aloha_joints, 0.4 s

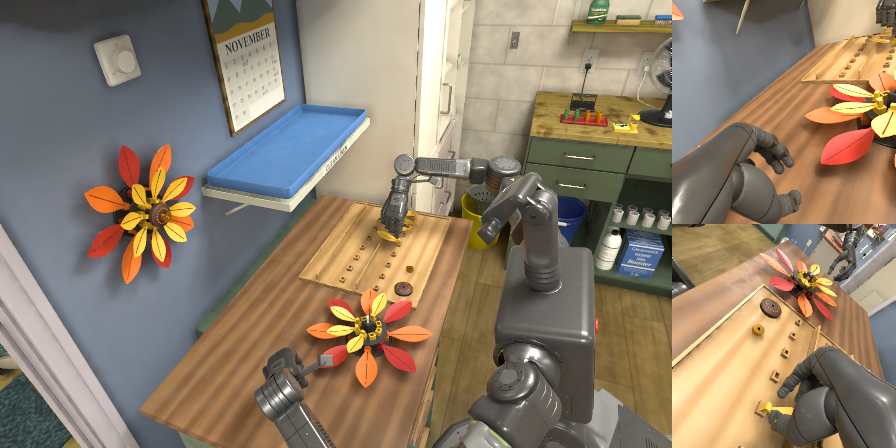R joints 120 67 -105 81 132 -84 -79, 498 -367 63, 0 -2 -100, -1 100 -2, 7, tips 15 31 124, 16 62 126, 6 43 74, -10 40 66, -21 40 60. L joints 66 63 -39 100 102 -65 -6, 533 248 63, -8 -37 -93, -78 60 -17, 26, tips 15 -26 124, 24 -68 126, 6 -67 125, -10 -40 66, -21 -39 60. Torso joints 146. Base. Camera 145 752 920, 38 -73 -57, -90 -42 -6
[1.152, 1.095, -0.684, 1.741, 1.786, -1.141, -0.112, 0.27, 0.015, -0.026, 0.124, 0.024, -0.068, 0.126, 0.006, -0.067, 0.125, -0.010, -0.040, 0.066, -0.021, -0.039, 0.060, 2.087, 1.173, -1.827, 1.417, 2.295, -1.468, -1.376, 0.07, 0.015, 0.031, 0.124, 0.016, 0.062, 0.126, 0.006, 0.043, 0.074, -0.010, 0.040, 0.066, -0.021, 0.040, 0.060, 0.146, 0.000, 0.000, 0.000]

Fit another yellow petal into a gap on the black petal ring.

[1.152, 1.095, -0.684, 1.741, 1.786, -1.141, -0.112, 0.28, 0.015, -0.026, 0.124, 0.024, -0.068, 0.126, 0.006, -0.068, 0.125, -0.010, -0.040, 0.067, -0.021, -0.039, 0.060, 2.063, 1.180, -1.828, 1.429, 2.291, -1.451, -1.393, 0.07, 0.015, 0.031, 0.124, 0.016, 0.062, 0.126, 0.006, 0.043, 0.074, -0.010, 0.040, 0.066, -0.022, 0.040, 0.059, 0.146, 0.000, 0.000, 0.000]
